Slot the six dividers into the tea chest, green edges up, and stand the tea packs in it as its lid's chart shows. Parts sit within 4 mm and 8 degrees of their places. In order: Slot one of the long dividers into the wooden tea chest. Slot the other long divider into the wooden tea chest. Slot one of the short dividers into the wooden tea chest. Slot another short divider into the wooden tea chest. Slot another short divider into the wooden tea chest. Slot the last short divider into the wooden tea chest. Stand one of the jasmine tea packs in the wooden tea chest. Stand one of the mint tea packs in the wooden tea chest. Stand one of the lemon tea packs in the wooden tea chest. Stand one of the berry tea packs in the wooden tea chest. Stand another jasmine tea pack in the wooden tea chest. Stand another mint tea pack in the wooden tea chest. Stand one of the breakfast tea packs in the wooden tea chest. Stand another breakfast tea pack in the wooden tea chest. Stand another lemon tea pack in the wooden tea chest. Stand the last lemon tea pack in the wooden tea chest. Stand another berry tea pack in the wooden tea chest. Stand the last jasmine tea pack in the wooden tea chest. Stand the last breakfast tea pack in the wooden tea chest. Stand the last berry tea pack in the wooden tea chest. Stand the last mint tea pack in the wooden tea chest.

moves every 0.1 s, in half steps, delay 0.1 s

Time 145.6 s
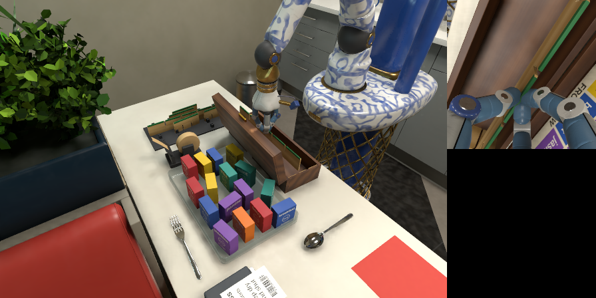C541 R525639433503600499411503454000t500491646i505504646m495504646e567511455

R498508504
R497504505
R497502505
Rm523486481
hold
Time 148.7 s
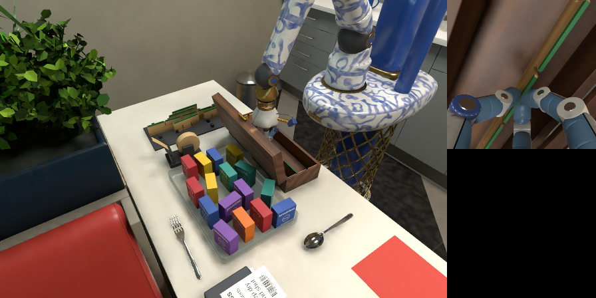C541 R525653433502600501412503453000t500491646i505504646m495504646e558519448

hold
hold
R500500500
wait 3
Rt500513493i485491489m515491489
Rt500502499i497498499m503498499
Rt500499500i501500500m499500500
Rt500499500i502500500m498500500
Rt500499499i502501499m498501499
Rt500498499i502501499m498501499
hold
Rt500498500
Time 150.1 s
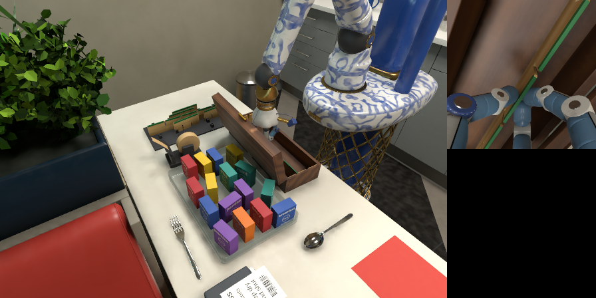C541 R525653433502600501412503453006t500487646i508506645m492506645e558519448

R500494500t500500501i502501500m498501500
R500480500i503501501m497501501
R495462504500504500500
R485444515500514500500
R474430525502526501500t500499500
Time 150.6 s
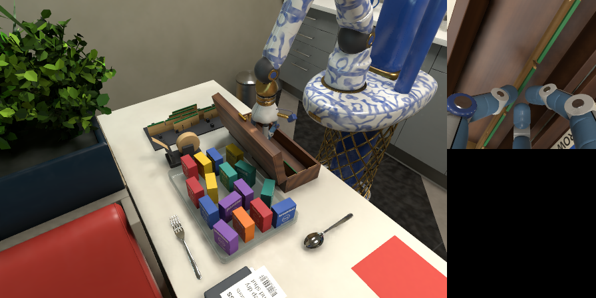C541 R524648434502600501411502455010t500487647i511507646m489507646e561516450

R464420535501532503500
R458416541501534503500
R453416546501536503500
R450420548501538503500
R448424552501542503500
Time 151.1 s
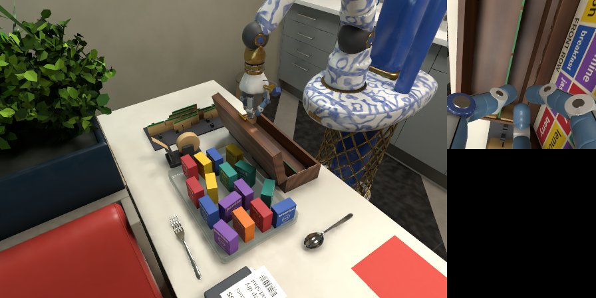C541 R513627444500600500401500484011t500486647i511507646m489507646e570508459

R442432558501546503500
R436444561500550504500
R432462566500554504500
R427484570497558505500
R424506571497558505500
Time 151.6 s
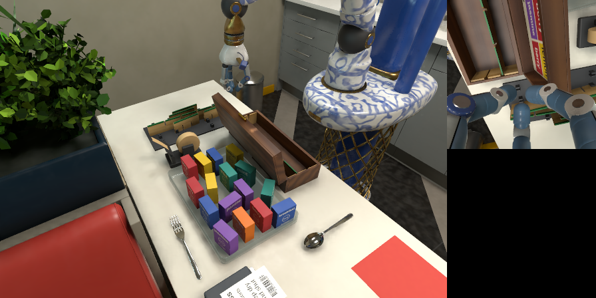C541 R497612460497600500404497529011t500486647i511507646m489507646e570507464

R425528569497554505500
R430544565499550506500
R434556560499546506500
R438562558497542505500
R440570554497538505500
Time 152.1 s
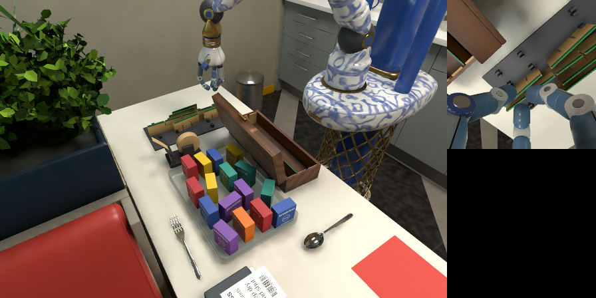C541 R479622477494600500428495569011t500486647i511507646m489507646e553516464

R444572550497536505500
R450570544497532505500
R459564535497526505500
R475552523498518504500
R488536510
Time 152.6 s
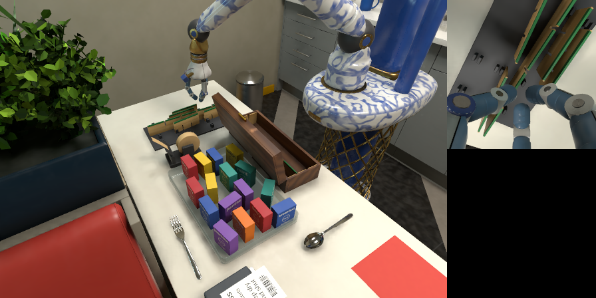C541 R465639489491600500452496587011t500486647i511507646m489507646e537531467

R496518503501502503500
R498504499
hold
hold
R498514499503500495500t500496500i504502500m495502500
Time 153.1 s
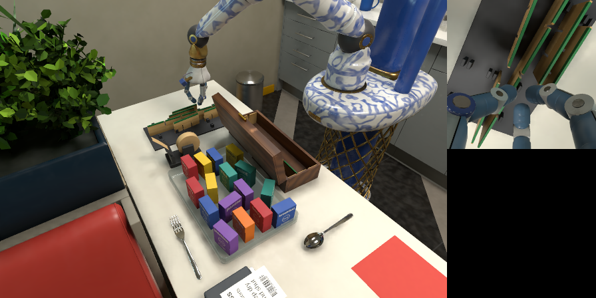C541 R465643490490600501454495588011t500486647i511507646m489507646e534534467

R495526497506500489500
R495530497506500489500i504502500
R496524498504500493500
R499518502502500496500
R499514502
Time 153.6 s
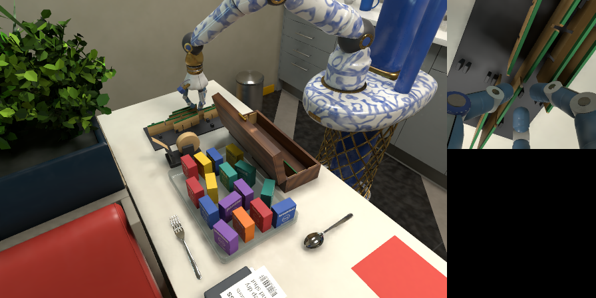C541 R464649489497600504453495588020t500482647i516509646m484509646e530541465

R500514500
R500514500
R500514500
R500512500
R500508500
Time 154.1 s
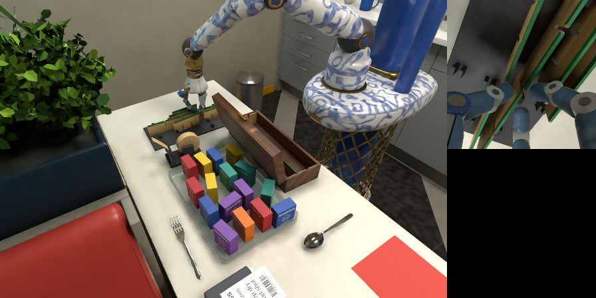C541 R464652489497600504453495588021t500482647i516509646m484509646e529543465

hold
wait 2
Rt500505500i496498500m504498500
hold
Rt500505500i496498500m504498500
Rt500505500i496497500m504498500
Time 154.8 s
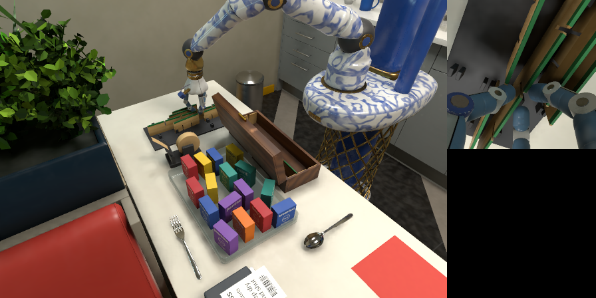C541 R464653489497600504453495588015t500485647i514508646m486508646e529544465

Rt500505500i496497500m504498500
Rt500505500i496497500m504498500
Rt500500499i495497500m504497500
Ri495497500m505497500
Rt500500499i495496499m505496499
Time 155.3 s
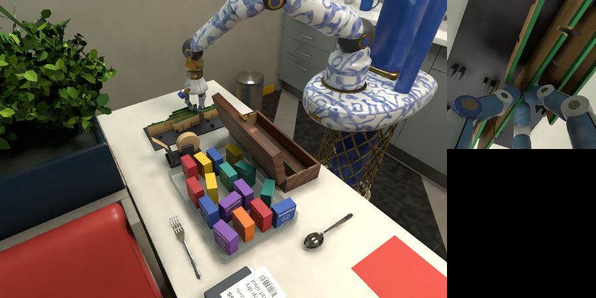C541 R464653489497600504453495588006t500490647i509506647m491506647e529544465

Rt500505498i495497497m504497497
Rt500514494i486491490m514492490
Rt500521488i478487482m522487482
R500494500t500522486i476485479m525485479
R500486500t500521487i475485479m524485480
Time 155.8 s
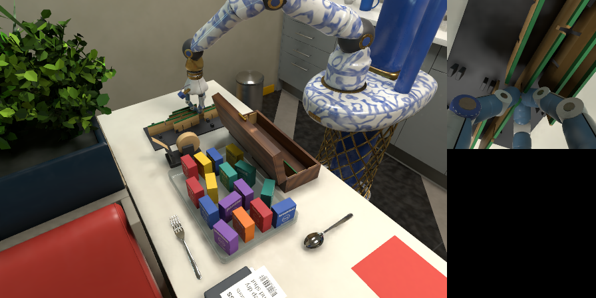C541 R464653489497600504453495588000t500490646i505504646m494504646e529544465

R500478500
R500470500
R500462500i476485480
R500454500
R500452500
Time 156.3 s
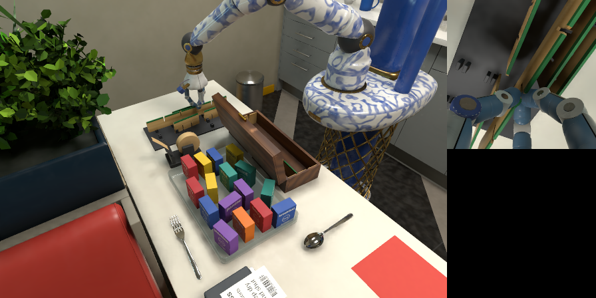C541 R464647489497600504453495588000t500491646i505504646m494504646e531540465

R500454500
R500468500
R500486500
R500496500
hold
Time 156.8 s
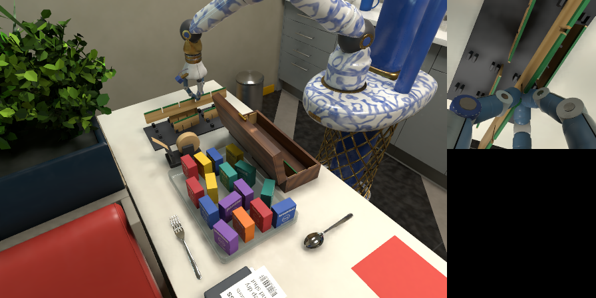C541 R464638489497600504453495588000t500491646i505504646m494504646e534536465

hold
R500484500
R500462500501498498500
R502434501501488498500
R502416501501476498500
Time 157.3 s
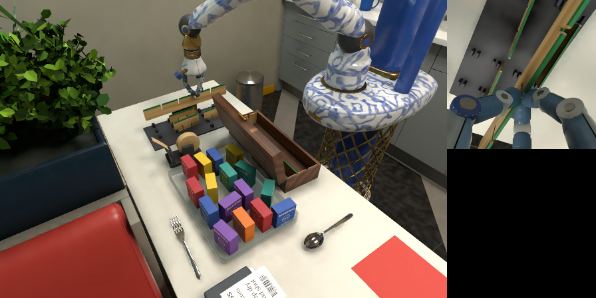C541 R464632489498600505452495588000t500491646i505504646m494504646e535534465

R500400500498470499500e528464508
R502394496499468497500
R515394490499464497500
R529402484499460497500
R551422468497458496500
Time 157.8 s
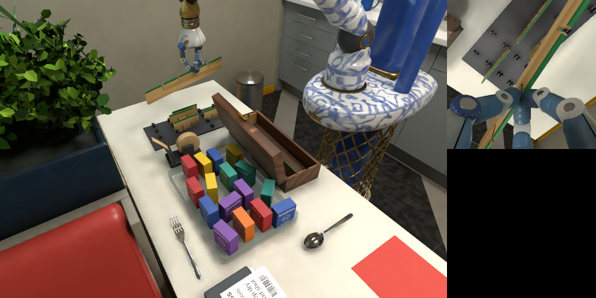C541 R466606488498600503428496570000t500491646i505504646m494504646e543524467

R572448454498460495500
R584472443499462497500
R591490439499464497500
R593500438497466496500
R593502438497468496500
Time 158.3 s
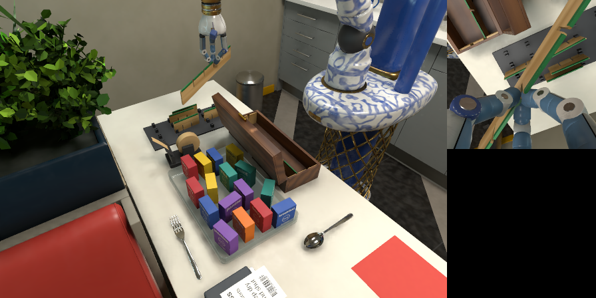C541 R486596475498600501409498541000t500491646i505504646m494504646e562510467

R593500438499468497500
R595500439500468496500
R593500438498468495500
R592504440497466496500
R590514441496464498500
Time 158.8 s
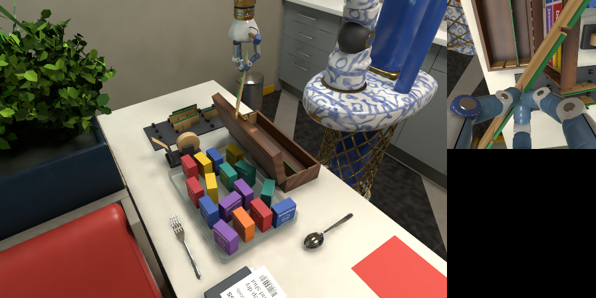C541 R510596459500600500401500512000t500491646i505504646m494504646e582501472

R586528444497462496500
R569556455499460497500
R549582467496458498500
R526598480496460498500
R511604492496464498500
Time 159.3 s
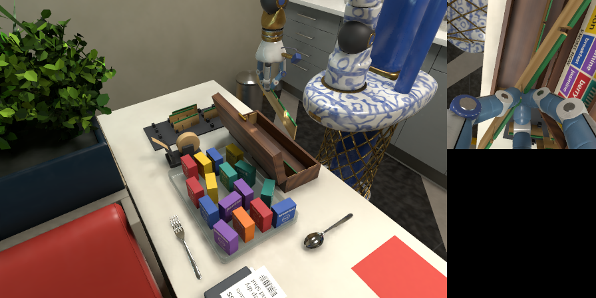C541 R528610447501600498403500476000t500491646i505504646m494504646e589500474

R503602499498468499500
R499594502497474501500
R499572502497482501500
R499550502497492501500
R499524502
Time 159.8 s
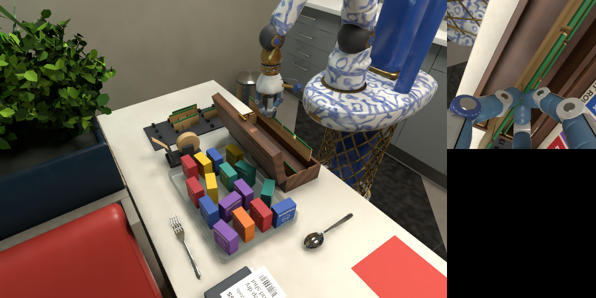C541 R529633446503600497411501454000t500491646i505504646m494504646e575505463

hold
hold
R500500500
hold
R499504502502500501500
R499508502504500502500
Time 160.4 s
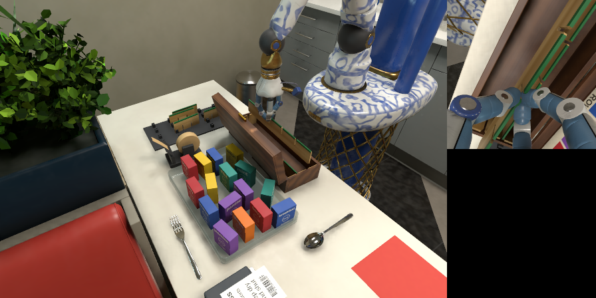C541 R529635446502600497411500453000t500491646i505504646m494504646e572506462

R501510503505498503500
R501510503
R501510503502500501500
R499512502
R500512500
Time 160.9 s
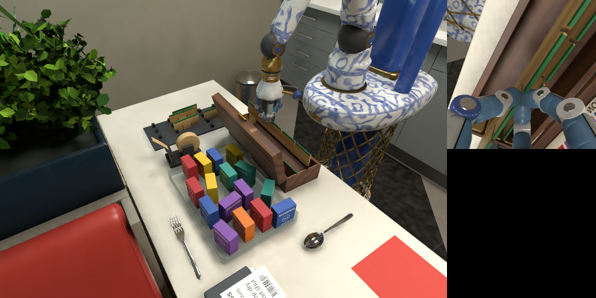C541 R528638447501600499412500453000t500491646i505504646m494504646e571507460

R501510498
R502504496
R503502495
R503500495
R501500498
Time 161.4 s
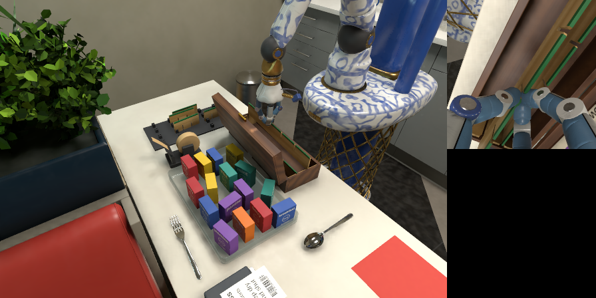C541 R529640447500600500412500453000t500491646i505504646m494504646e570508459

R500500500
R499502502
R498504504498500499500
R499506502
R499508502496500498500
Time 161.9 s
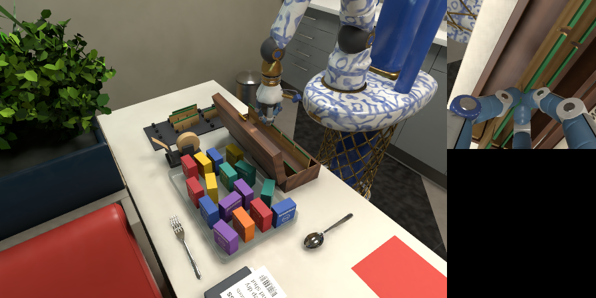C541 R529641447501600499412500453000t500491646i505504646m494504646e569508459

R499510502
R499512502
R500512500
R500510500
R500510500
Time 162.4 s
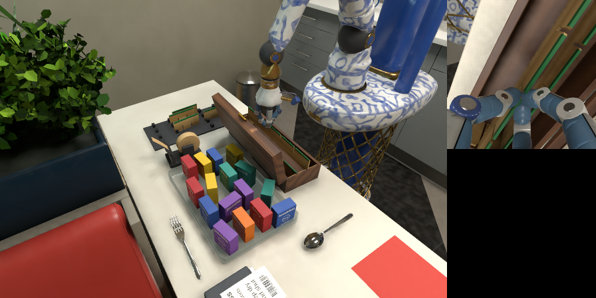C541 R529644447502600498412500453000t500491646i505504646m494504646e566510459

R500510500
R500510500
R500510500
R500512500
R500512500
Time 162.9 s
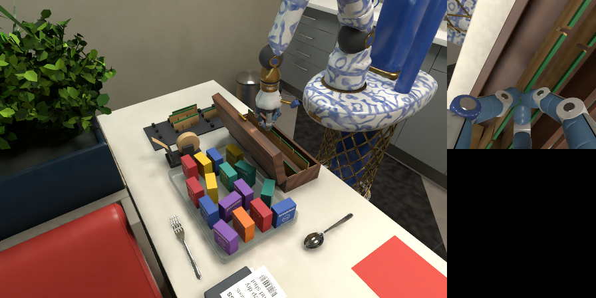C541 R529647447501600498412500453000t500491646i505504646m494504646e564511458

R500510500
R500510500
R500512500
R500512500
R500510500
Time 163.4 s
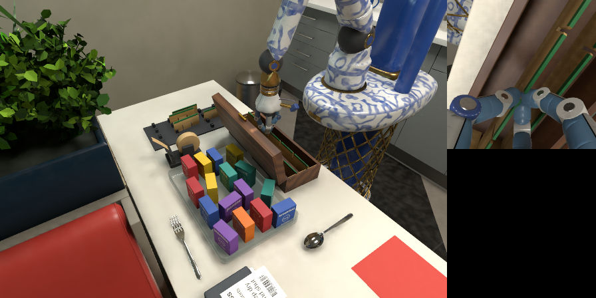C541 R529650447502600498412500453000t500491646i505504646m494504646e561513457

R500510500
R500510500
R500510500
R500510500
hold
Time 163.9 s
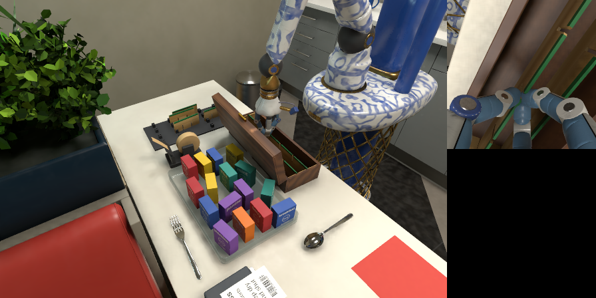C541 R529653447502600498412500453000t500491646i505504646m494504646e558515457

R499502502
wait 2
Rt500516490i480487484m520488485
Rt500506497i492495495m508495495
Rt500499500i501500500m499500500
Rt500499500i501501500m499501500
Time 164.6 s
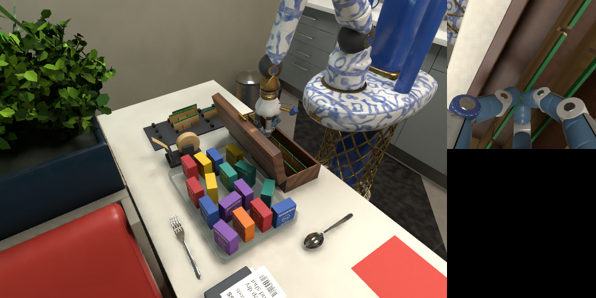C541 R528653447502600498412500453000t500490646i505504646m494504646e558515457

Rt500499500i501501500m499501500
Rt500499499i501501499m499501499
Rt500498499i502501499m498501499
hold
R500498500
R500486500t500500501i503501501m498500501
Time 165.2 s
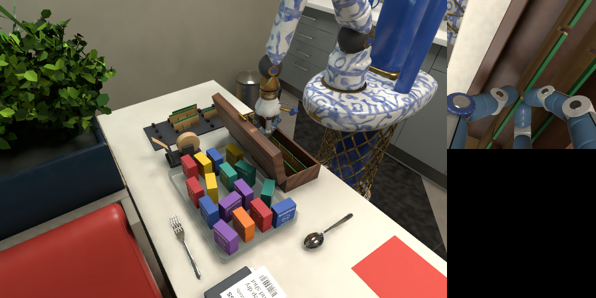C541 R528654447502600498412500453007t500487646i508506646m491507645e557515457

R500468500500502500500m498500501
R494448508501514498500t500500501i503500501m498500501
R485432515501526498500
R474424525501542498500m498501501
R467420532503552499500
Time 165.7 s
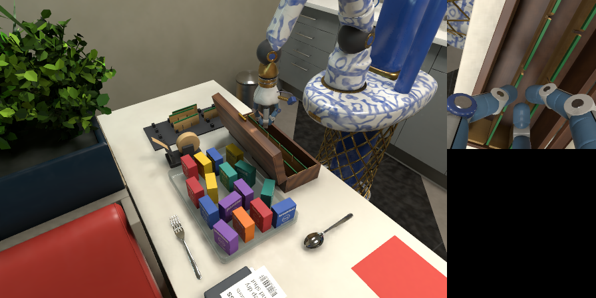C541 R526641449502600498406501465010t500486647i512507647m489506646e565510459

R453430546503560499500
R441446557503562499500
R430466565503556499500
R424480571503550499500e466516496
R425490574502546501500e454522494
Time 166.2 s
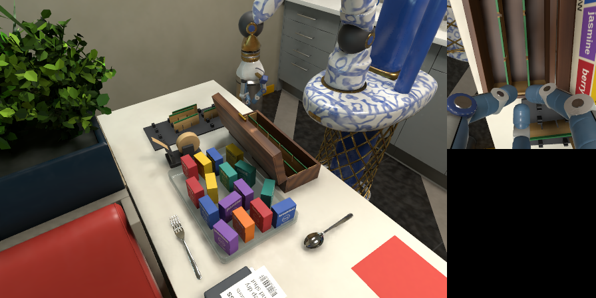C541 R512627463501600498401502516012t500486647i512507647m488507647e570506464

R425498574502544501500
R425504574502542501500
R423512573502544501500
R428522568501552503500
R435534563501558503500
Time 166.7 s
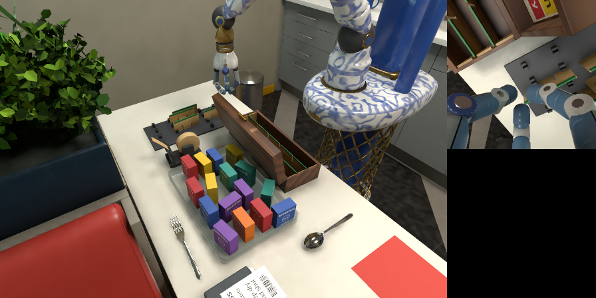C541 R492628482502600499416502555012t500486647i512507647m488507647e555514464

R448546552501556503500
R459556539503548504500
R474554525503532504500
R486542513501518503500
R495524504
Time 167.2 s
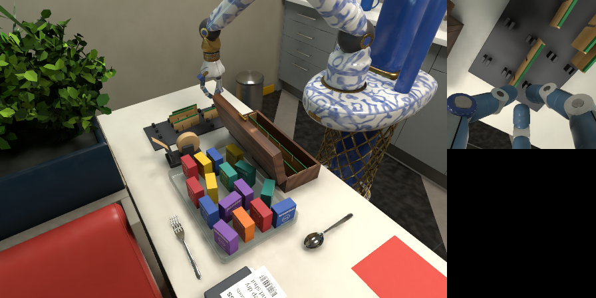C541 R481640493500600500445500584012t500486647i512507647m488507647e540528465

hold
hold
R501500498500500500500
hold
Rt500498500i502501500m499501500
R500512500t500496500i504502500m497502500
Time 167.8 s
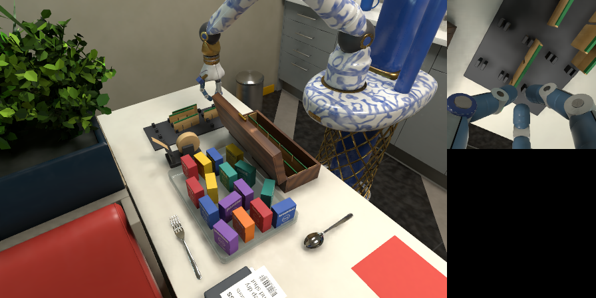C541 R480642494500600500447500585012t500486647i512507647m488507647e538529465

R501526498t500496500
R501534498
R500534500i501501500
R502532501
R500528500
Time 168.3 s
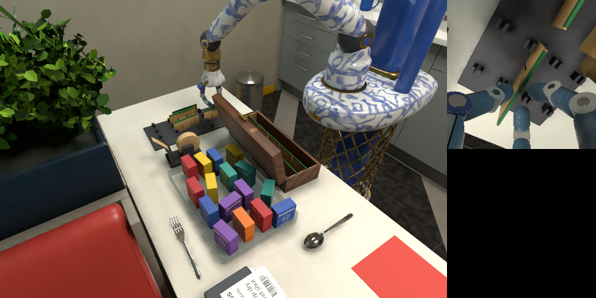C541 R481650494500600500447500585019t500482647i515509647m485509647e536533466

R500516500
R500506500
hold
hold
Rt500503500i498499500m502498500
Rt500506500i496498500m505497500
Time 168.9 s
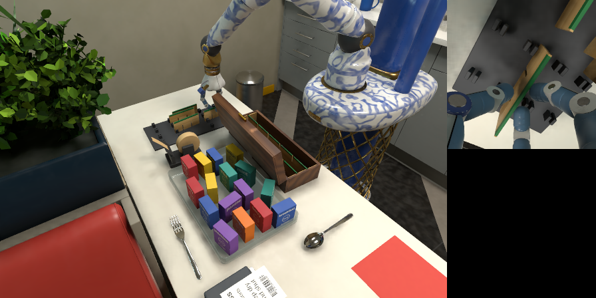C541 R481653493500600500447500585020t500482647i515509647m485509647e534535466

hold
Rt500506500i496497500m505497500
Rt500506500i496497500m505497500
Rt500506500i495497500m505497500
Rt500500499i495497499m501499499
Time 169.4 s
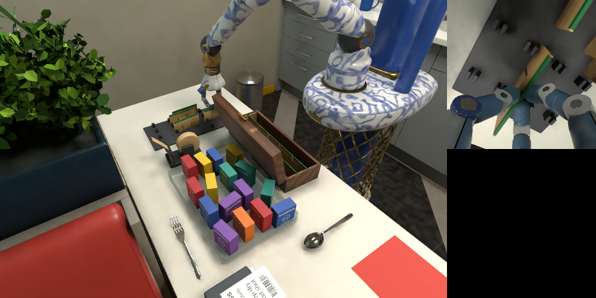C541 R481653493500600500447500585006t500490648i511506647m491506648e534535466

Ri494496499
Rt500504498i498498499m503497498
Rt500513495i492494495m512492494
Rt500520490i483489487m521487486
Rt500525485i476484479m526483479
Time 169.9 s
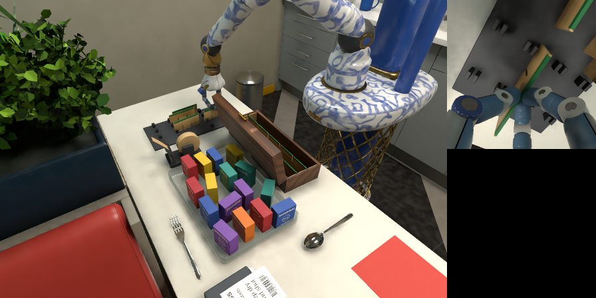C541 R481653493500600500447500585001t500491647i507505647m494505647e534535466

R500498500m524483480
R500484500i477484480
R500464500500498500500t500522486i476485480
R500440500500486500500m523483481
R500422500500470500500
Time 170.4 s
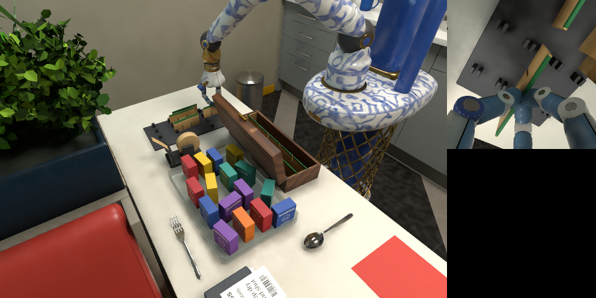C541 R481648493500600500446500584000t500492647i506505646m495505646e536533466

R502406501500454500500m524484479
R503394499500442500500
R507396490500434500500
R517404477502432501500
R530426459502430501500
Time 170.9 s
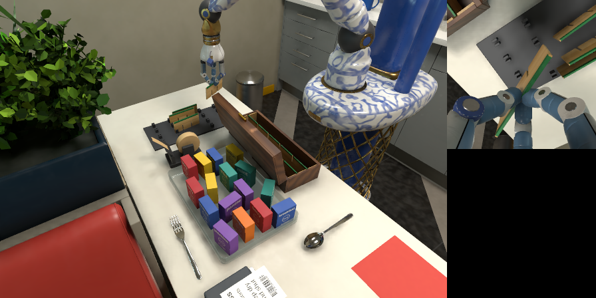C541 R482622492498600499413499549000t500492647i506505646m495505646e547519469

R544446442500430500500
R557470426500432500500
R564486416500434500500
R570496410502436501500
R571500408502436501500
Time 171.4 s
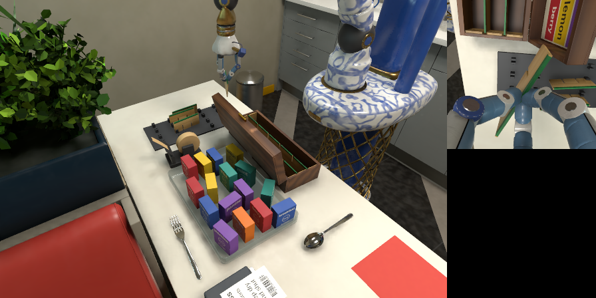C541 R495612474497600499401497488000t500492647i506505646m495505646e565508470

R571500408500436500500
R568500409500438500500
R568500409500438500500
R570500410502438501500
R570498410502438501500
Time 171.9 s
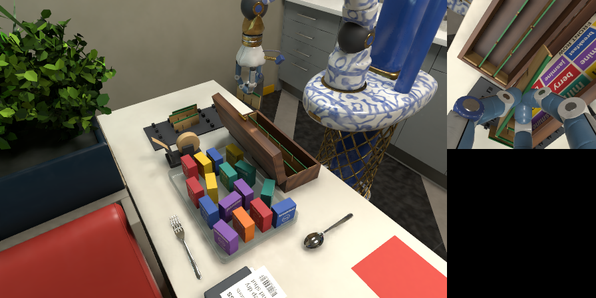C541 R513612450496600498424496435000t500492647i506505646m495505646e579502470

R570498410502436501500
R569500412500436500500
R567500411500438500500
R566508413501436503500
R563518418501434503500
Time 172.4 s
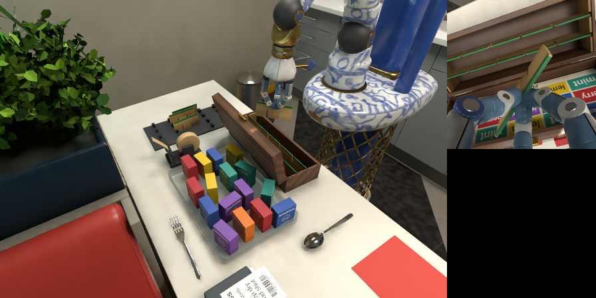C541 R532612426495600498472497404000t500492647i506505646m495505646e586501469

R551538432502432501500
R539558448502432501500
R524576467501434503500e472522449
R513586484501440503500e466526448
R505574496501460503500e465524459
